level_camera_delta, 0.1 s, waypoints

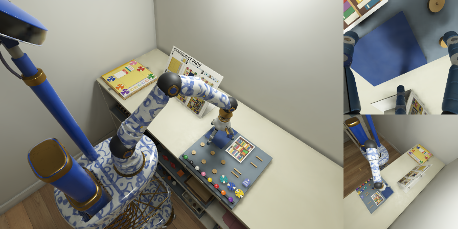R 260 917 573, -2 100 -3, -96 -1 29, 142, tips 0 -82 147, 71 41 147, -71 41 147. Base. Camera 983, 0 79 62, 100 0 0

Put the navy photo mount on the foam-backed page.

R502528498500502499500t500500500i500500500m501500500 B500501500
